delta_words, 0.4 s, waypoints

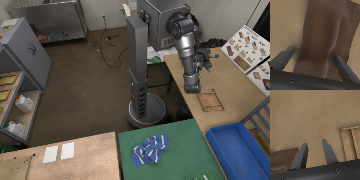R 596 874 924, 48 88 7, 13 0 -99, 34. L 539 1005 1172, 2 98 -20, -100 0 -9, 97. Base. Camera 1864, -3 77 63, 100 4 0

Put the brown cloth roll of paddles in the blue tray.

R right 0 L left 1 down 2 away 1 tipaway 0 close 6 B500500500
